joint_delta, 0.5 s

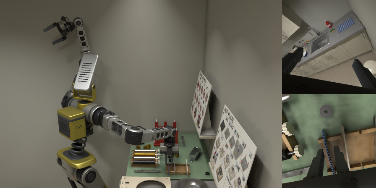R joints 83 104 -95 108 -92 78 -37, 281 -513 895, 0 1 -100, 66 -75 -1, 23. L joints 150 -9 11 43 14 104 119, -21 277 1624, -78 47 -42, 59 31 -75, 110. Torso joints 408. Base. Camera -906 -1544 1806, 65 70 -29, 73 -68 -1

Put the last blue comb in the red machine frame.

R500500500500500500505477 B500500500
